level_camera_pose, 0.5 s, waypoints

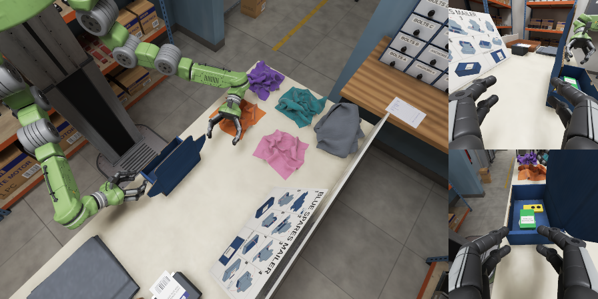R -357 907 327, 51 58 63, 77 0 -64, 46, tips 18 -31 147, 18 31 147, -18 31 147, -18 -31 146. L -28 875 498, -30 27 -92, -95 -3 30, 90, tips 18 53 146, 18 -53 147, -18 -53 146, -18 53 147. Base. Camera 1806, -2 89 45, 100 2 0
R411727332551558563577500436046t500500500i500500500m500500500r500500500 L493719374470527408405497530090t500500500i500500500m500500500r500500500 B500500500

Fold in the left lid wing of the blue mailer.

R413729334550562560577500436043t500502500i500497500m500497500r500502500 L493719374470527408405497530086t500496500i500504500m500504500r500496500
